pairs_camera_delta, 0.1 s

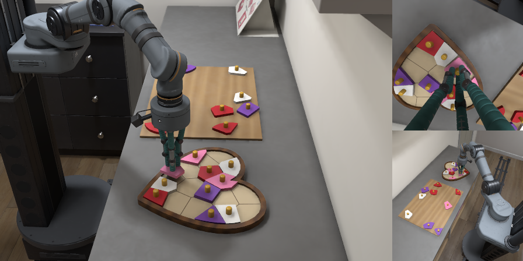R -64 91 1227, 0 83 56, -87 -27 41, 14. Base. Camera 1622, 0 -83 -56

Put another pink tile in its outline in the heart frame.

position x=-1 y=+2 z=+2 grip=-6
